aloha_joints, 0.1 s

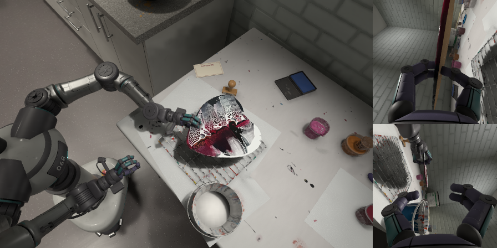R joints 149 24 34 128 -21 51 -21, 391 -18 189, 78 62 8, -5 -6 100, 40, tips 0 -27 84, 8 25 85, -8 25 85. L joints 95 36 83 80 -26 26 -61, 566 115 167, 92 -34 18, 17 -6 -98, 0, tips 0 12 83, 8 1 85, -8 1 84. Torso joints 97. Camera 527 -203 793, -1 46 -89, 100 5 2
[1.658, 0.633, 1.456, 1.388, -0.460, 0.456, -1.058, 0.00, 0.000, 0.012, 0.083, 0.008, 0.001, 0.085, -0.008, 0.001, 0.084, 2.608, 0.413, 0.589, 2.241, -0.359, 0.888, -0.364, 0.49, 0.000, -0.027, 0.084, 0.008, 0.025, 0.085, -0.008, 0.025, 0.085, 0.097]

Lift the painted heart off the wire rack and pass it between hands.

[1.664, 0.742, 1.492, 1.548, -0.523, 0.466, -1.028, 0.00, 0.000, -0.003, 0.072, 0.008, 0.015, 0.072, -0.008, 0.015, 0.070, 2.561, 0.382, 0.627, 2.220, -0.386, 0.960, -0.365, 0.46, 0.000, -0.025, 0.084, 0.008, 0.025, 0.085, -0.008, 0.025, 0.085, 0.097]
